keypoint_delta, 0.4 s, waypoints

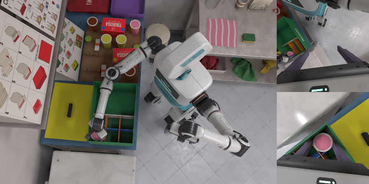R -223 1721 226, -12 99 -11, -66 0 75, 84. L 245 1341 167, 0 100 0, 92 0 -39, 128. Base. Camera 1836, 3 96 29, 100 -3 0

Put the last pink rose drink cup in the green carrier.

R507450517501500501501500501 L500500500 B500500500
